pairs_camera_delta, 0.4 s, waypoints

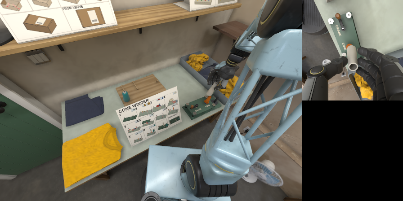R 438 -107 767, -1 55 84, -8 -83 55, 23, tips 0 -25 176, 30 21 178, 0 22 179, -30 21 178. Base. Camera 1596, 0 -59 -81

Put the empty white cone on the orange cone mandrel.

position x=+15 y=+8 z=+0 rotation rx=+0.0 ry=+0.5 rz=+0.0 grip=-15 thumb thumb_x=+0 thumb_y=+3 thumb_z=-1 index index_x=+0 index_y=+0 index_z=+0 middle middle_x=+0 middle_y=-3 middle_z=-1 ring ring_x=+0 ring_y=+0 ring_z=+0 | base forward=+0 left=+0 turn_left=+0.0
